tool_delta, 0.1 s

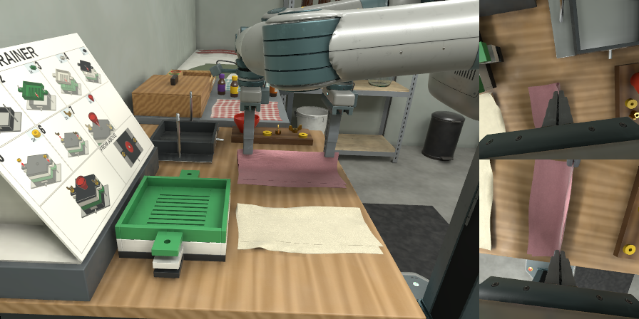R 241 353 830, 0 100 0, 2 0 100, 2. L 33 352 833, 0 100 0, 2 0 100, 2. Base. Camera 406, 1 42 91, 100 -3 0

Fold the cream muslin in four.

R500531527500500500498 L500530527500500500499
